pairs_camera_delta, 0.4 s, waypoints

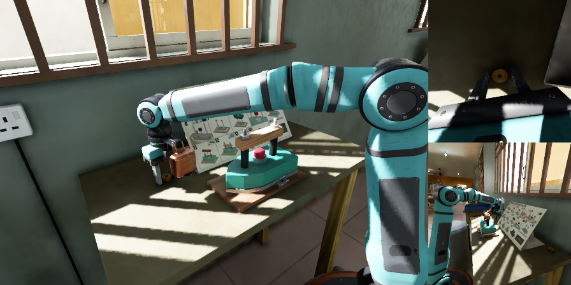R -154 110 768, 4 90 44, 72 -33 61, 47. Camera 448, -5 -89 -44

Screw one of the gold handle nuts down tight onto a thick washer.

grip=-47
